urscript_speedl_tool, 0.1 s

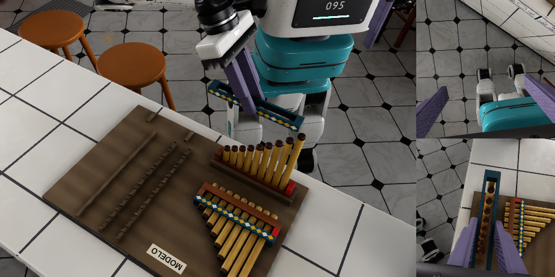R 110 496 502, 43 87 -25, -51 0 -86, 28. L 456 467 693, 0 100 0, -99 0 -17, 128. Base. Camera 1668, 3 77 63, 100 -4 0

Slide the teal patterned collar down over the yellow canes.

speedl(in_tool([0.086, 0.017, 0.064, 0.00, 0.00, 0.00]), a=5) # right
rq_move(254) # right
speedl(in_tool([0.000, 0.000, 0.000, 0.00, 0.00, 0.00]), a=5) # left
rq_move(0) # left
set_base([0.000, 0.000, 0.00])
